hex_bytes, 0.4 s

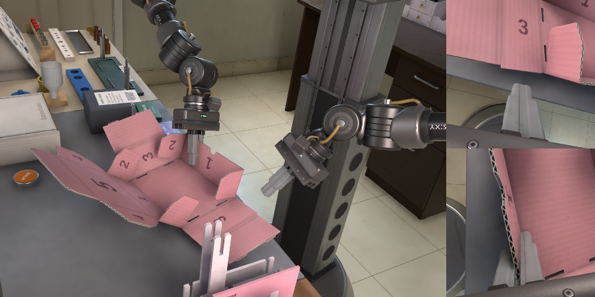R -5 627 939, 4 86 -51, -75 -31 -58, 3. L 156 589 794, -60 80 -9, -47 -26 84, 0. Base. Camera 668, 5 53 85, 99 -10 0

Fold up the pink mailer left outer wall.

800800800800800800FFF7C3739A37800800800FFF800800800
